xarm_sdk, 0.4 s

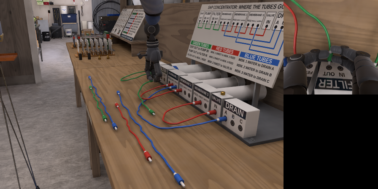R 816 -271 37, 6 -2 -100, 24 97 0, 3, tips 0 -16 159, 15 8 161, -15 13 160. Base. Camera 63 -1278 391, 53 79 -32, 83 -56 0
arm.set_servo_cartesian([816.5, -270.5, 37.1, -180.0, 3.8, 165.9])
arm.set_gripper_position(19)
arm.move_thumb(0.0, -15.6, 159.1)
arm.move_index(15.2, 8.1, 161.4)
arm.move_middle(-15.2, 12.7, 160.5)
base.move(0.0, 0.0, 0.0)

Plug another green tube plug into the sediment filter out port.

arm.set_servo_cartesian([828.0, -273.8, 38.5, -179.9, 2.6, 167.4])
arm.set_gripper_position(0)
arm.move_thumb(0.0, -2.4, 151.9)
arm.move_index(15.2, -4.0, 154.9)
arm.move_middle(-15.2, 1.8, 155.3)
